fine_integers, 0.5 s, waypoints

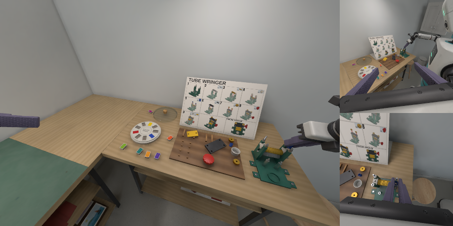R 502 -442 125, 49 -9 -86, -19 -98 0, 13. L 261 299 341, 44 -82 -38, -80 -54 25, 128. Base. Camera 157 9 488, 81 9 -58, 11 -99 0
50189,-44204,12478,29742,-2833,8030,1305,26075,29940,34137,19766,-8441,11280,12800,0,0,0

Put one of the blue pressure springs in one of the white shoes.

50286,-44204,11958,29694,-2963,8148,0,26078,29944,34135,19766,-8443,11279,12800,-1,0,2
